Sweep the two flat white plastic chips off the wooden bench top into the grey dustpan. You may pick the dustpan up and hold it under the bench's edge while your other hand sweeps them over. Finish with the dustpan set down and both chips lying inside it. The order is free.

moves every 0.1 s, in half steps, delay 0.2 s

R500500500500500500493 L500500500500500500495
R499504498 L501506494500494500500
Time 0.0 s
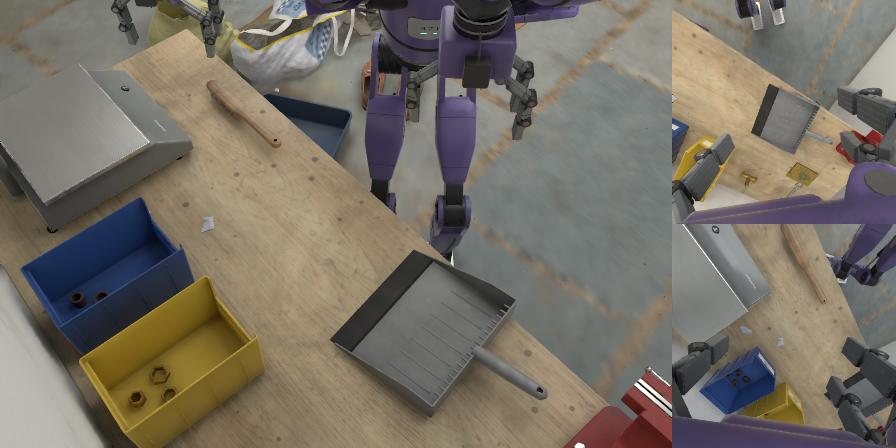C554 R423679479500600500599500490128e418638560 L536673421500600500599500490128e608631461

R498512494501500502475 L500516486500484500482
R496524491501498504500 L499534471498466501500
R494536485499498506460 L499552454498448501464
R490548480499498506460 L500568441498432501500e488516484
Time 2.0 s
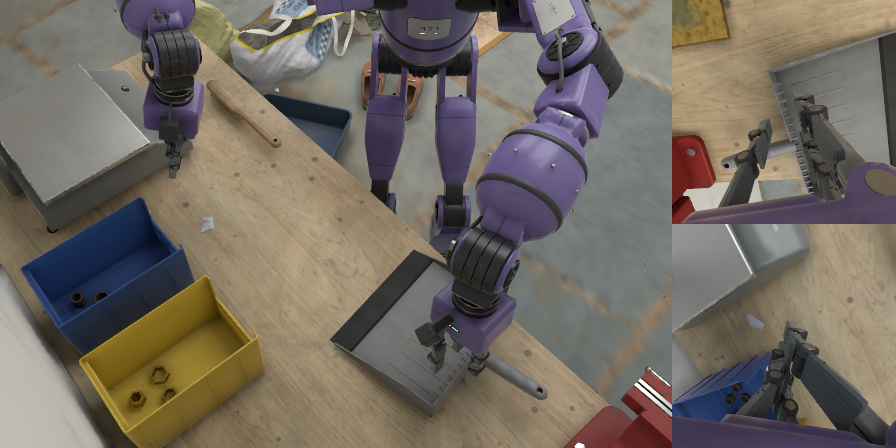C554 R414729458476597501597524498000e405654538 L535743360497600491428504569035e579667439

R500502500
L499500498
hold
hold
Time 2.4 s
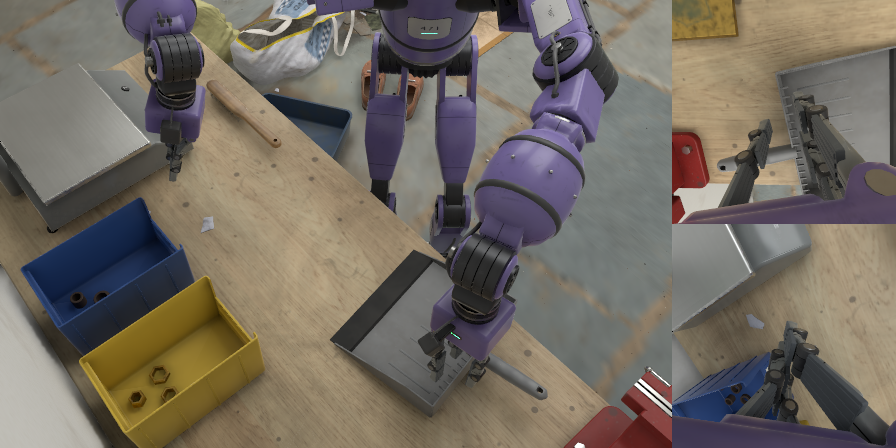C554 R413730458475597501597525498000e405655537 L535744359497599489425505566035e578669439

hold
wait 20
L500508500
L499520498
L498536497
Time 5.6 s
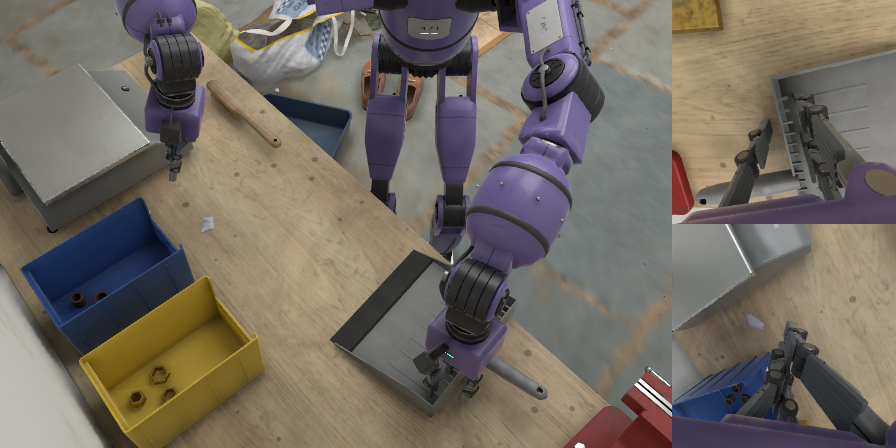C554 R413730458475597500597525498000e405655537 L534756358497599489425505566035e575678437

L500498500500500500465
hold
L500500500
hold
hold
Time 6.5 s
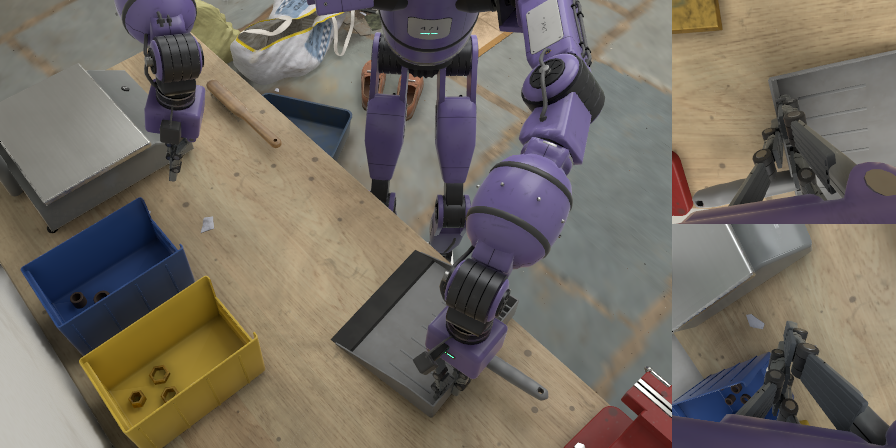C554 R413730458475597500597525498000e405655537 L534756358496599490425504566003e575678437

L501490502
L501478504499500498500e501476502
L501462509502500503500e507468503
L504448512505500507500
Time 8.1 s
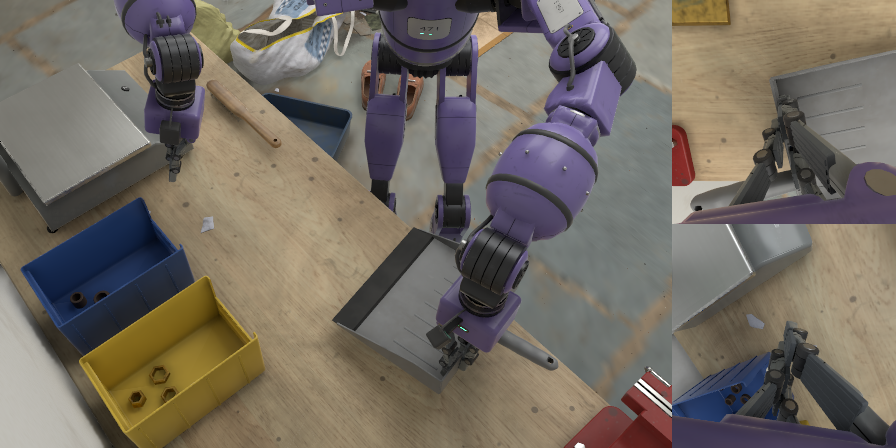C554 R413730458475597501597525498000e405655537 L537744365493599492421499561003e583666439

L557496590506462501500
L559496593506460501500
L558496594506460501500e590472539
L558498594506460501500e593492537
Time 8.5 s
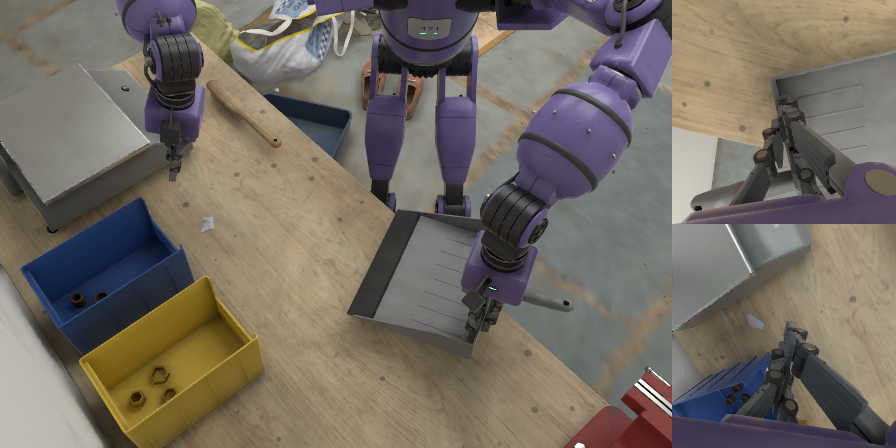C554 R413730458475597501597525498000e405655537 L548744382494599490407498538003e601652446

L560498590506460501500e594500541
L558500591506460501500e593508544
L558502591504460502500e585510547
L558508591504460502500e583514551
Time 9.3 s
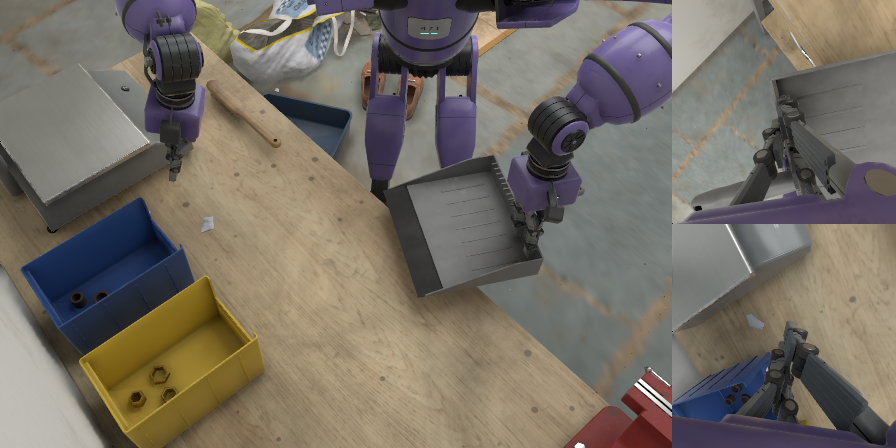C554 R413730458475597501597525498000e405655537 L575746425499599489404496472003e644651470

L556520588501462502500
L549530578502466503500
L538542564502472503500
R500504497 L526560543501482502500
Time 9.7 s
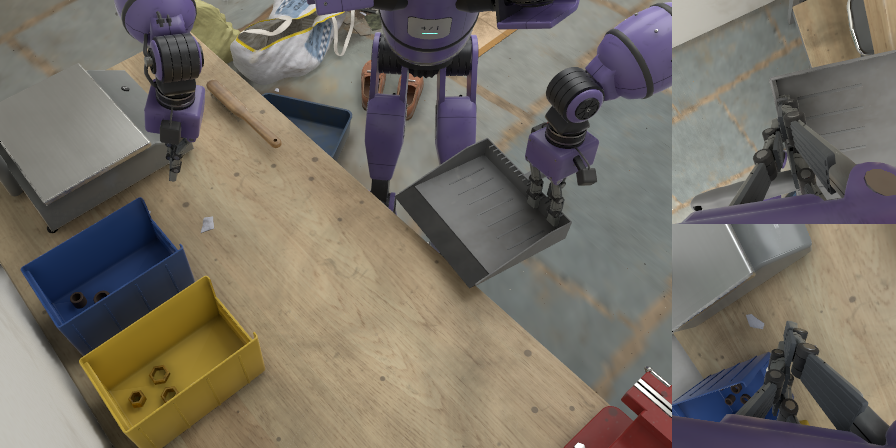C554 R413730458475597500597525498000e405655537 L587751444501599488416494446003e658659484

R499510496 L512576523501488502500
R499526488500500497500 L492578506
R500544480499500496500 L469570495
R502564472500500493500 L448548493
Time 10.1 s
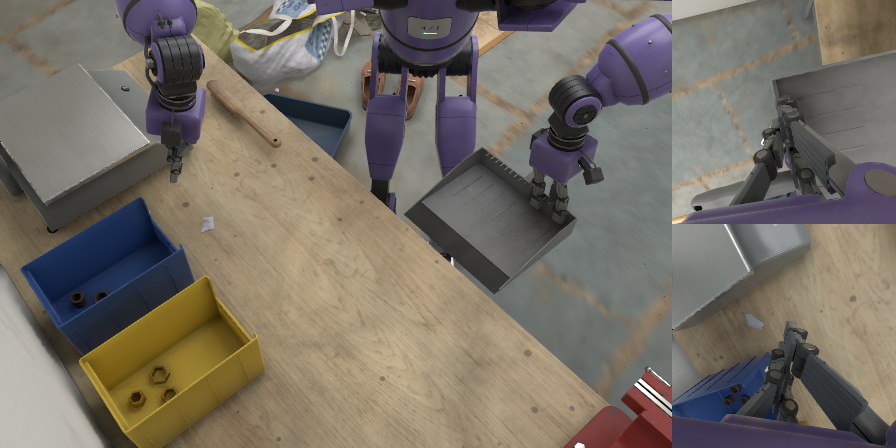C554 R414732457476597501597524498000e404657536 L590767450502599489423494437003e658664481

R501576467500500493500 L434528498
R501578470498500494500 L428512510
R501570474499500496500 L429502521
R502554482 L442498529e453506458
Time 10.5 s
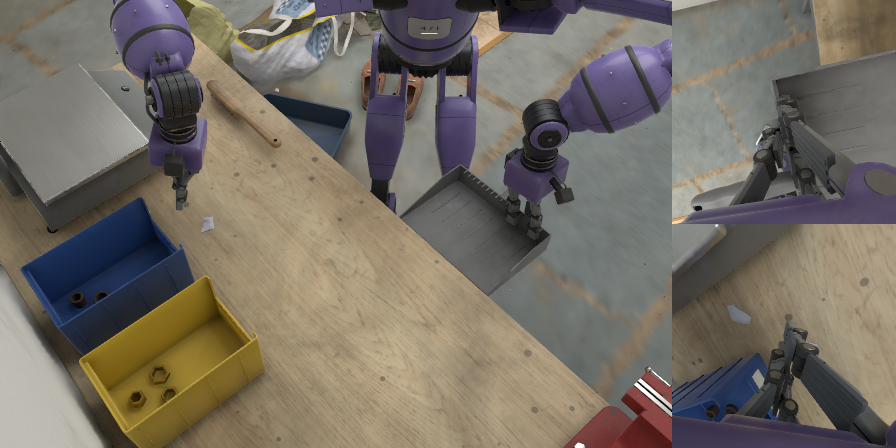C554 R414746451481598501598519498000e401667530 L578775450502599489423495437003e649666468

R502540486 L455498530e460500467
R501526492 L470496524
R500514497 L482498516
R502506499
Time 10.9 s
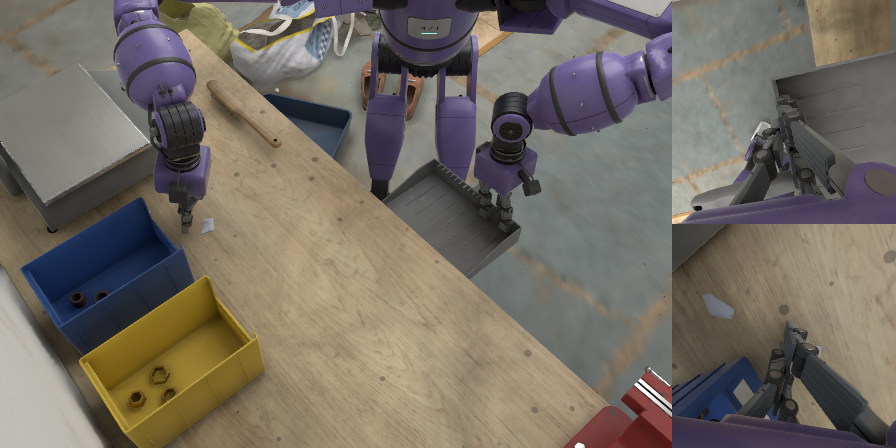C554 R414757447482598501598518498000e399678525 L566774456502599488422494437003e637668457

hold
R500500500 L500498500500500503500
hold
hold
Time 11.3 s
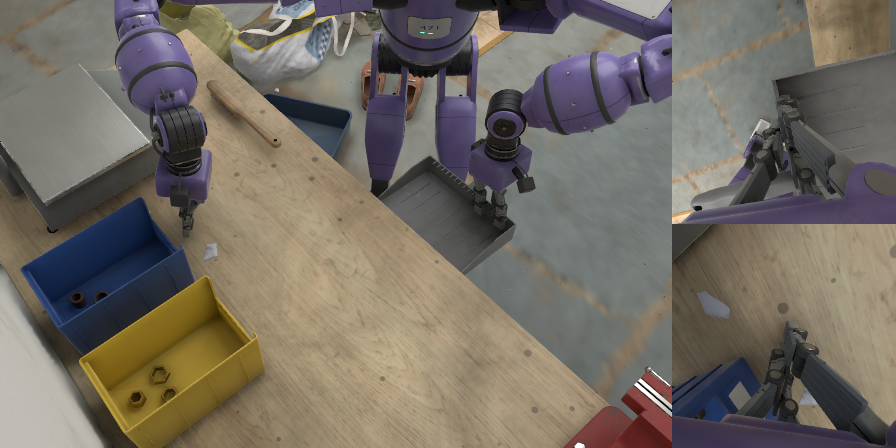C554 R414758447482598501598518498000e399680525 L565775457501599489422494437003e635668455

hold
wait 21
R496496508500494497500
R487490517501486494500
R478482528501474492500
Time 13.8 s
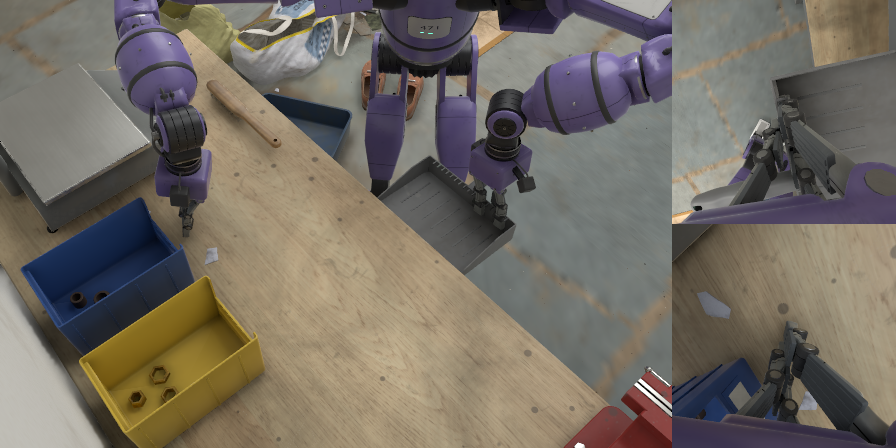C554 R414758447482598501598518499000e399679525 L565775457501599489422494437003e635668455

R470480537502464489500
R461482535502458489500
R453486531503456490500
R450492526503456490500
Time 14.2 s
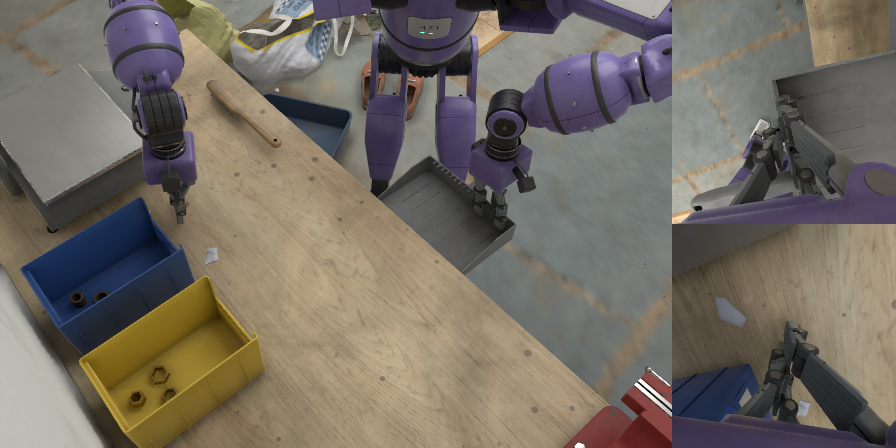C554 R407754454490599498596510525000e402662533 L565775457501599489422494437003e635668455

R447496518501458492500
R445498505501462494500
R443500492502470496500
R443504475502480499500
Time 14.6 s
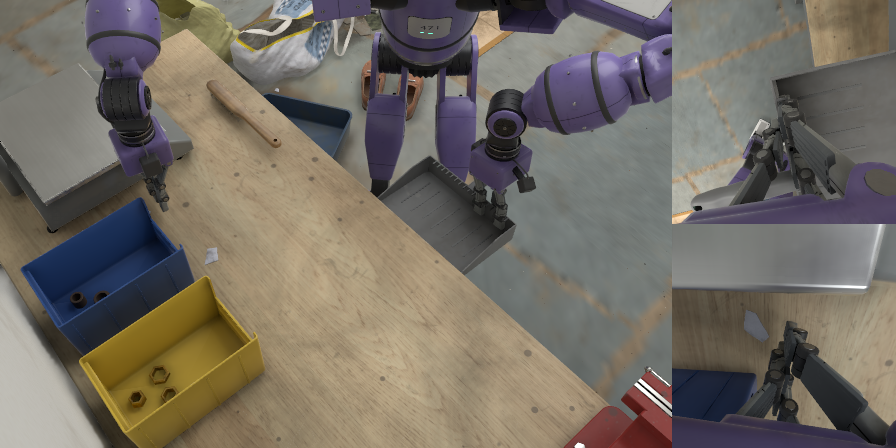C554 R396753458497600497584504554000e404656536 L565775457501599489422494437003e635668455

R444508464500486500500
R453514465501492502500
R463520472501496502500
R477522482
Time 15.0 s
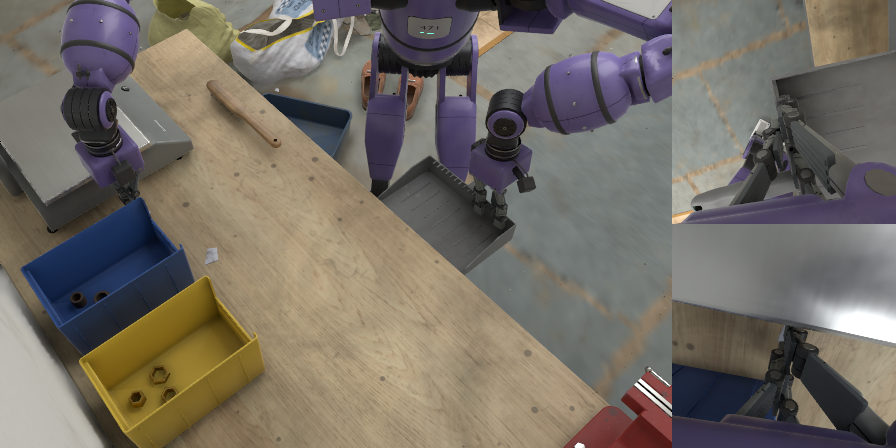C554 R384755452498600498577502563000e401667532 L565775457501599489422494437003e635668455

R489520491498498501500
hold
R500502500
hold
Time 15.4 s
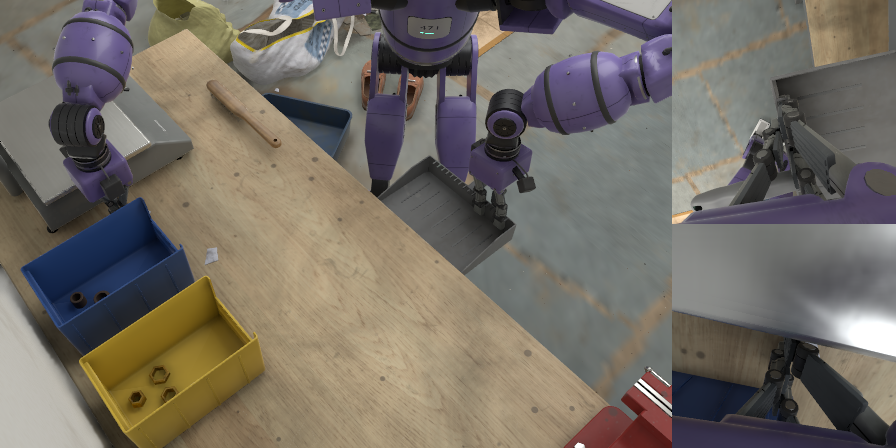C554 R380759449498600498576502565000e399673529 L565775457501599489422494437003e635668455

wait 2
R500502500
R500506500
R500510500
R500512500
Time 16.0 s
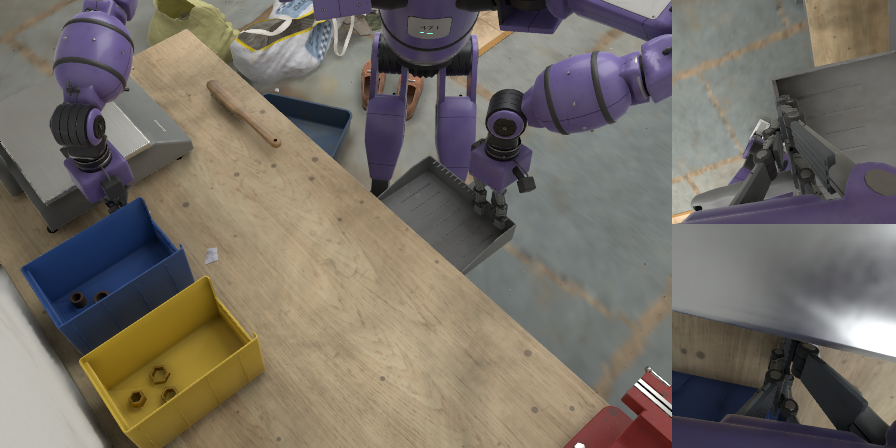C554 R381759449498600498576503565000e399673529 L565775457501599489422494437003e635668455

R500512500
R500500500
hold
hold
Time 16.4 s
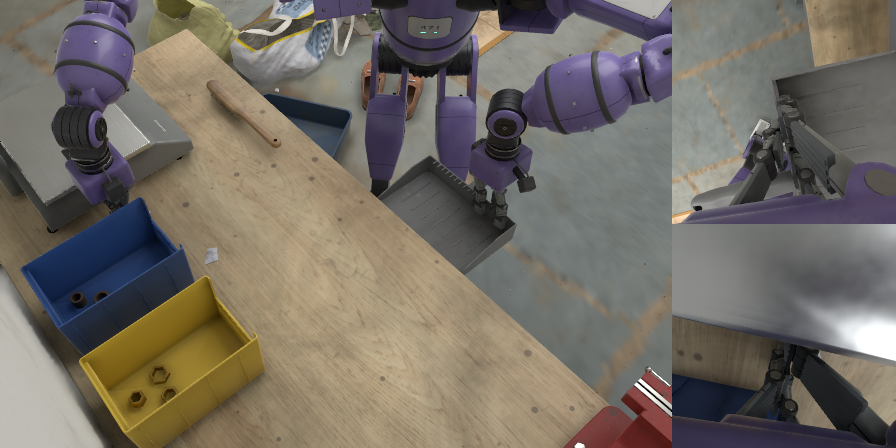C554 R381760449498600498576503565000e399674529 L565775457501599488422494437003e635668455

hold
hold
hold
R506502505
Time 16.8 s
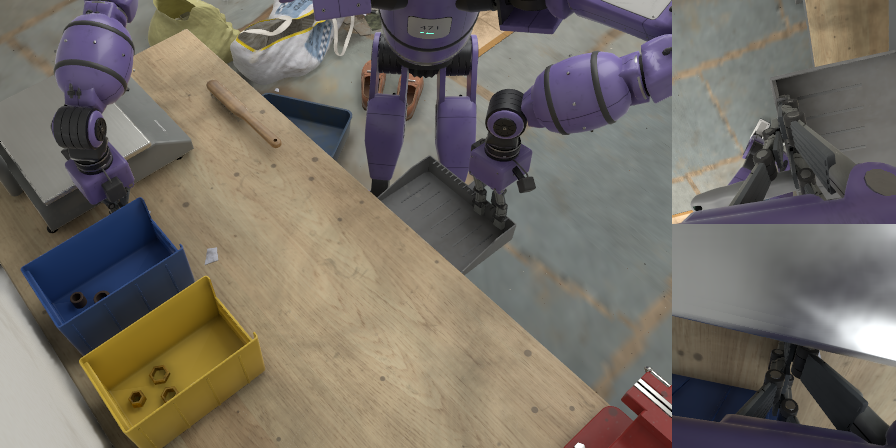C554 R381760449498600498576503565000e399674529 L565775457501599489422494437003e635668455

R514506512
R521506519
R529506523
R531506527
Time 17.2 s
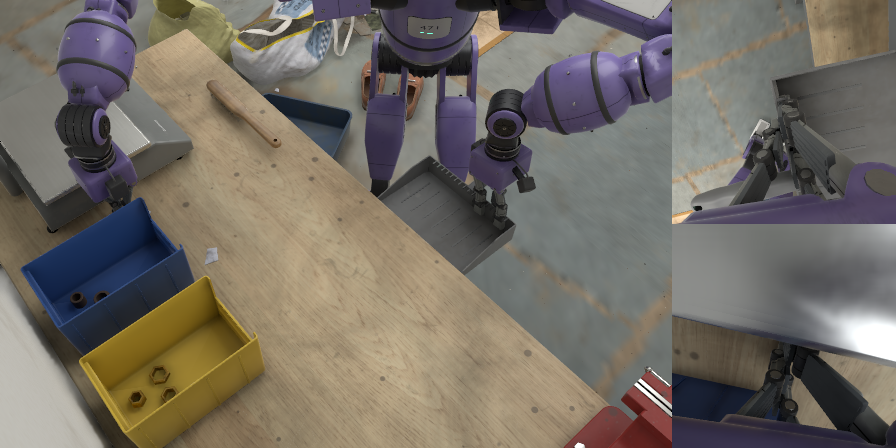C554 R383760451498600498576504565000e400671531 L565775457501599489422494437003e635668455

R531506527500502500500
R529506526502512499500
R529506523502520499500
R530506521502528499500
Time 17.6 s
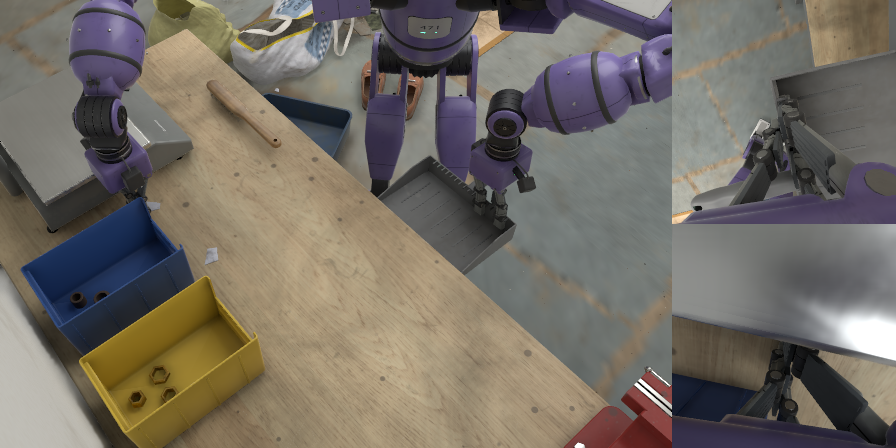C554 R389760456497600498579504562000e402663533 L565775457501599489422494437003e635668455

R531506519502534499500
R533506518502536499500
R532504514500536500500
R535506514500536497500
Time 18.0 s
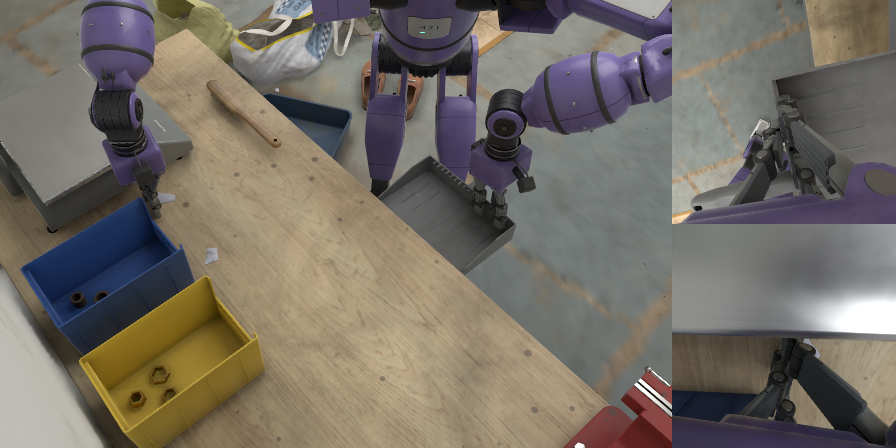C554 R395760460496600499590504544000e403660534 L565775457501599489422494437003e635668455

R538506512500536497500
R539506509500538500500
R537504503500538500500
R536506502500536497500
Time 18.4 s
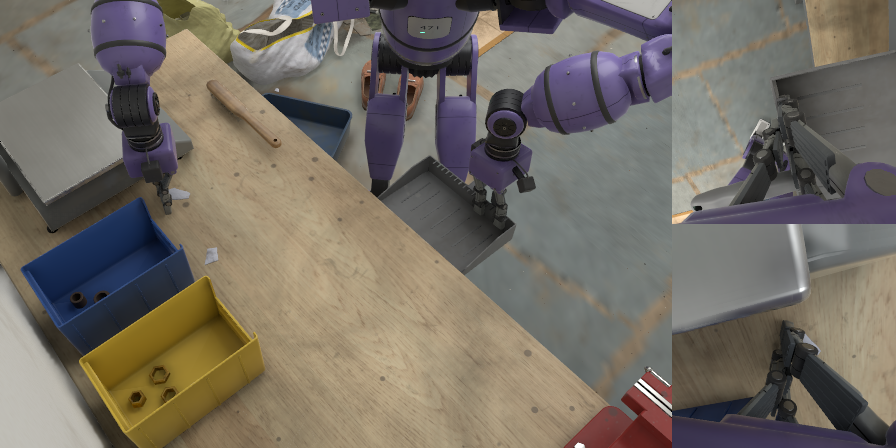C554 R403760462496600499599504514000e405656535 L565775457501599489422494437003e635668455

R536508499499534498500
R540506498500522500500
R546506496500510500500
R553508494
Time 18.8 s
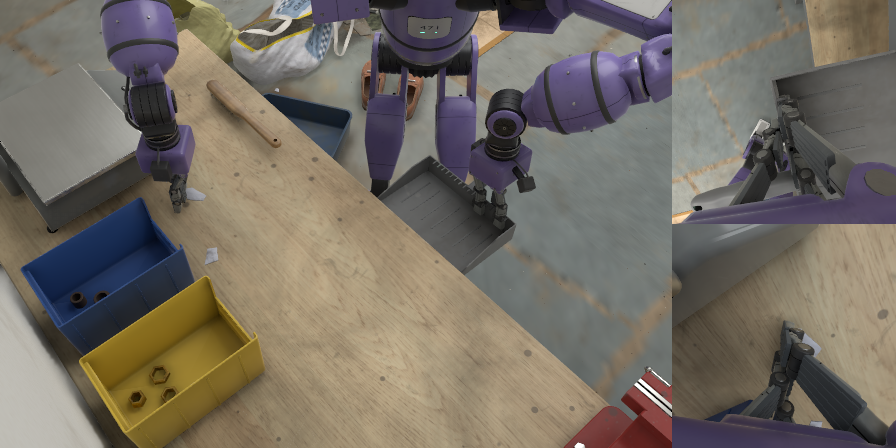C554 R411760462496600501600504491000e404656535 L565775457501599489422494437003e635668455

R557508494
R561508493
R563508492
R564508493500500497500
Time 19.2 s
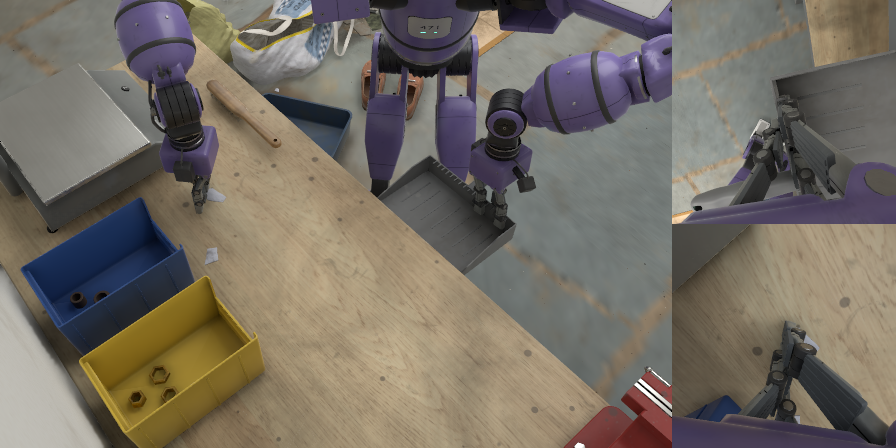C554 R423760461496600500599505490000e403661533 L565775457501599489422494437003e635668455

R564508493
R564510493
R563510492
R565510491
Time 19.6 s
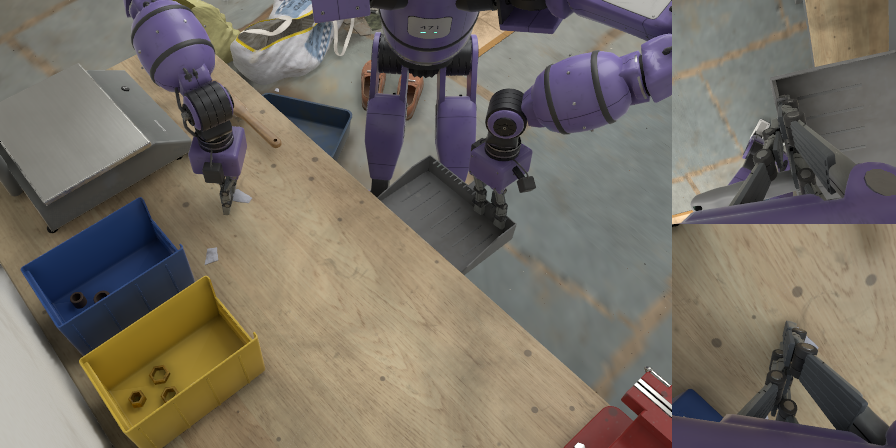C554 R436760460496600501599504490000e400672529 L565775457501599489422494437003e635668455

R566510492
R566510492e500564458
R564508493
R564508493
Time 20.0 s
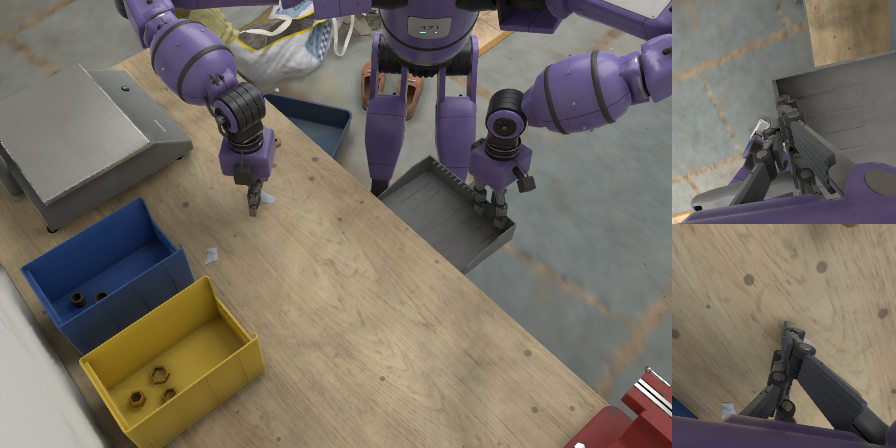C554 R450760458496600501599504490000e399686522 L565775457501599489422494437003e635668455

R565510491
R565510491
R566510492
R564510493
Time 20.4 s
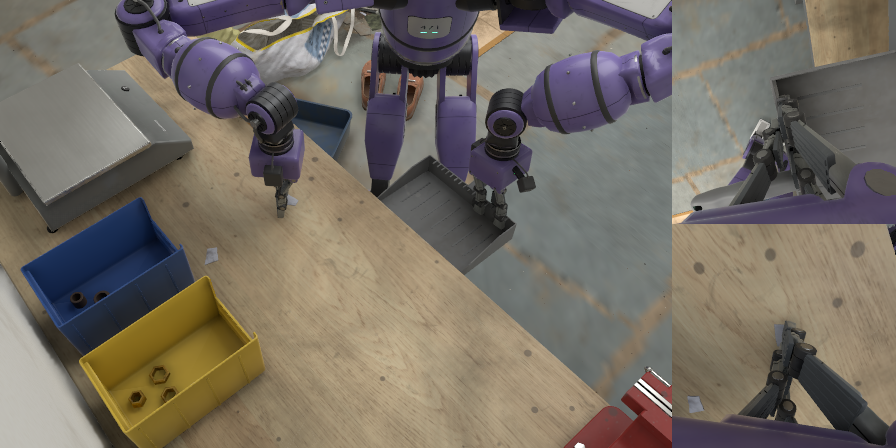C554 R464760457496600501599504490000e402698511 L565774457501599488422494437003e635668455

R564508493
R566508492
R566510492
R566512492e538528446
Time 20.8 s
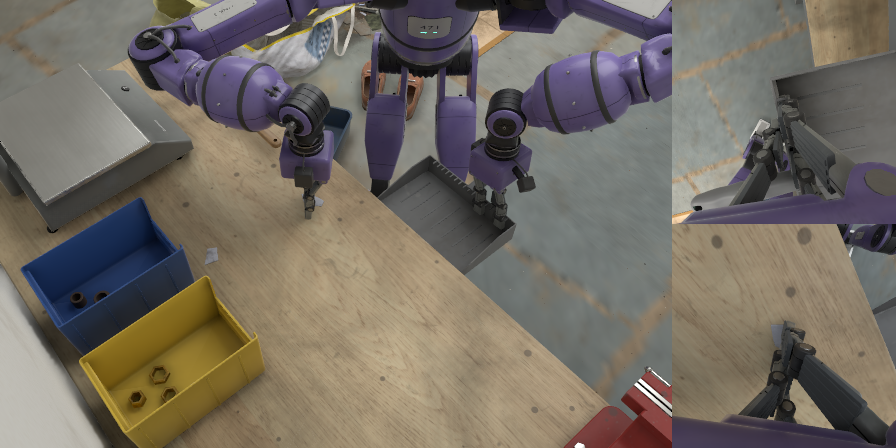C554 R476760456496600500599504490000e406706502 L565774457501599488422494437003e635668455

R566510492e536506444
R564510493e539508445
R566510492e542508445
R566510492e543500447
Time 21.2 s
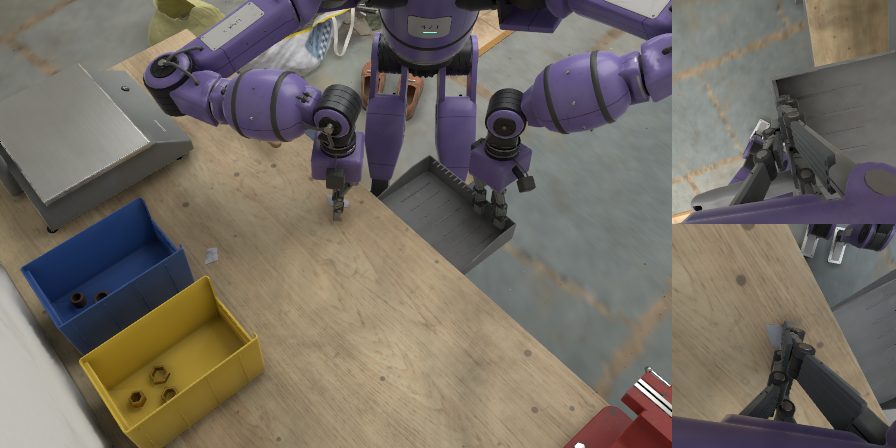C554 R490760454496600501599504490000e414711489 L565775457501599488422494437003e635668455

R563510492e544502451
R563510492e546496450
R566512492e547496452
R566510492e550506457
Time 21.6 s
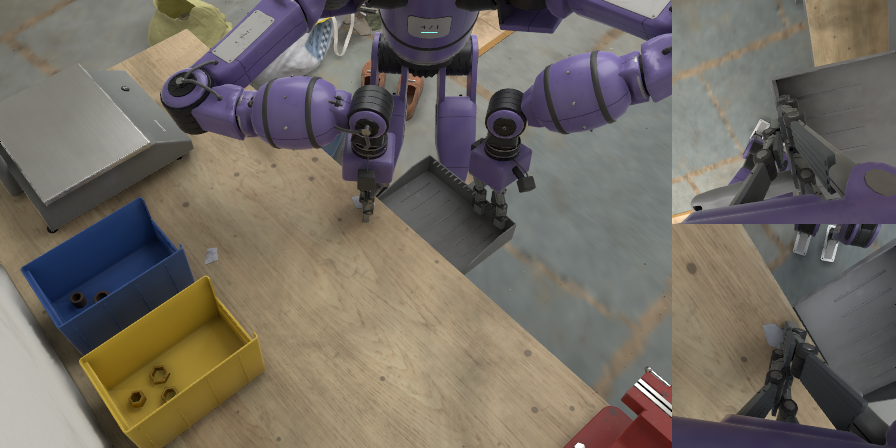C554 R505760453496600501599504490000e427710474 L565775457501599489422494437003e635668455

R564510493e550498459
R564510493e554488459
R560510491e550496464
R537506493
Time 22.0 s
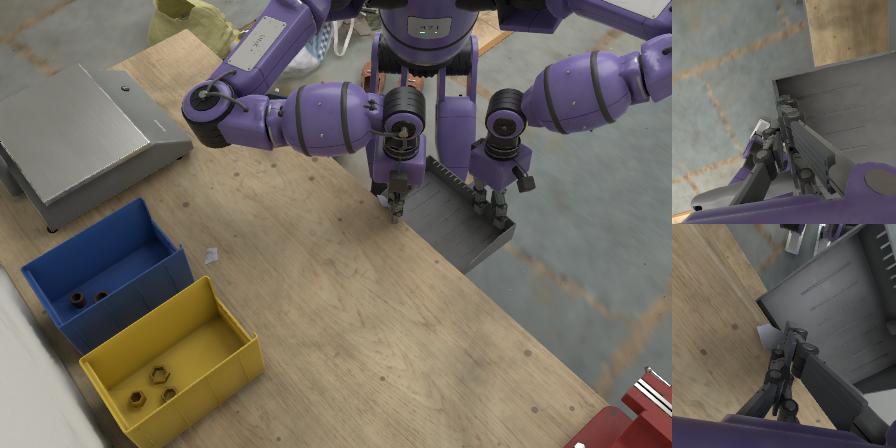C554 R517760452496600501599504490000e435709466 L565774457501599488422494437003e635668455

R513500498
hold
R500500500
hold
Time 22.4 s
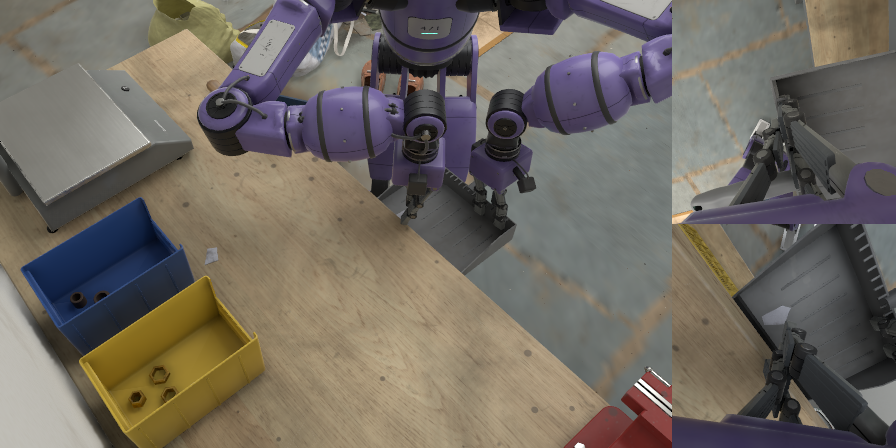C554 R524761451496600501599504490000e443708461 L565774457501599489422494437003e635668455

hold
hold
hold
hold
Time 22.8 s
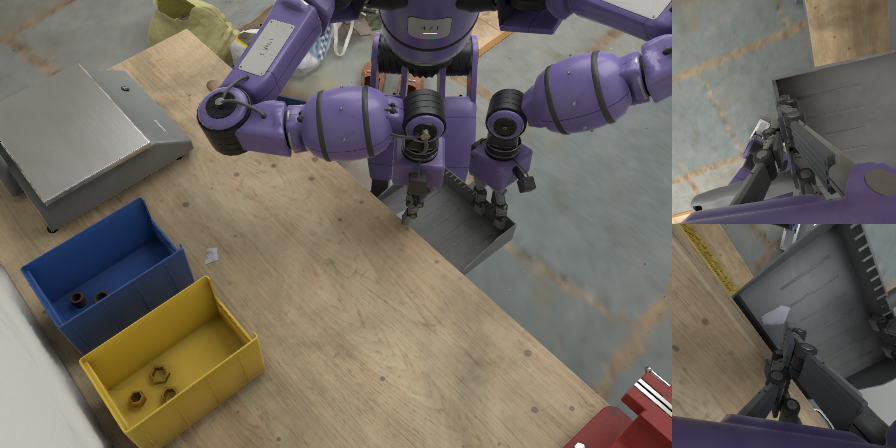C554 R524761451497600500599503490000e443709461 L565775457501599489422494437003e635668455

hold
hold
hold
hold
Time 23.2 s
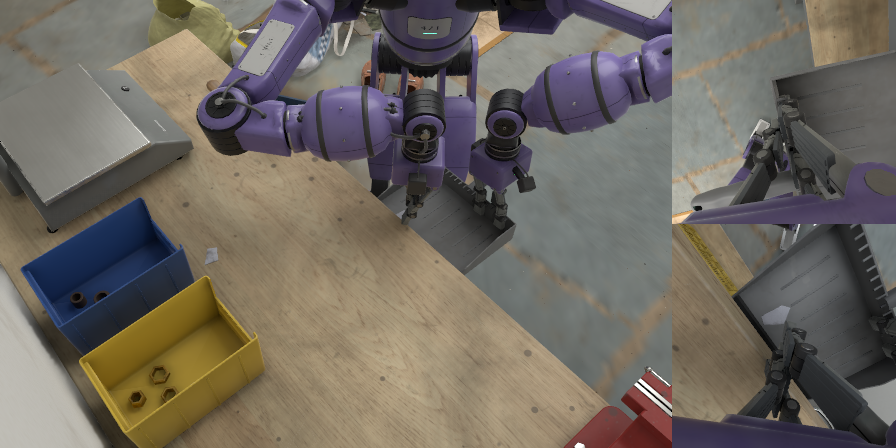C554 R524761451497600500599503490000e443709461 L565775457501599489422494437003e635668455

hold
hold
hold
hold
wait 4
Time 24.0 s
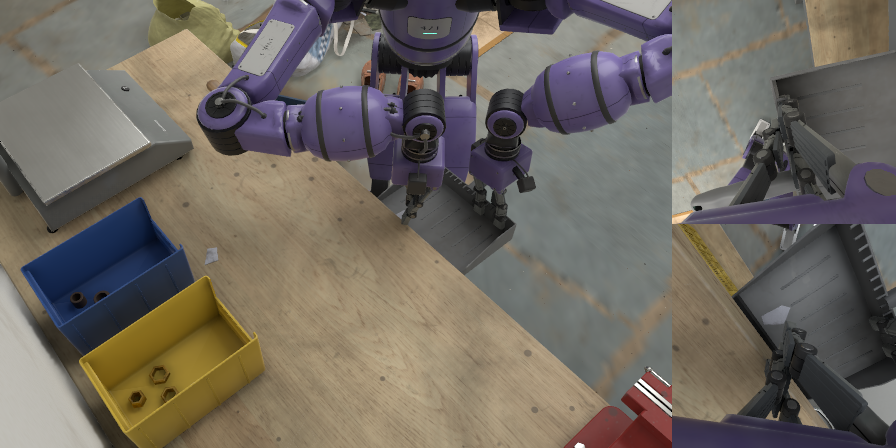C554 R524761451497600500599503490000e443709461 L565775457501599489422494437003e635668455

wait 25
R495490496
R488478494500498500500
R467470489498494501500
R442470485498490504500
R415478477496486508500
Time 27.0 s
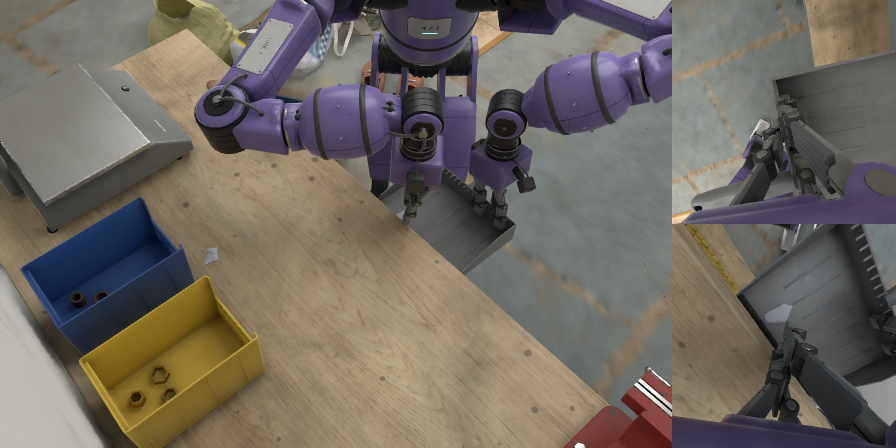C554 R522758450497600500600503491000e440706462 L565775457501599489422494437003e635668455

R396490471494482509500
R389498472497478510500
R386500471498478511500
R386500471495480511500e439464566
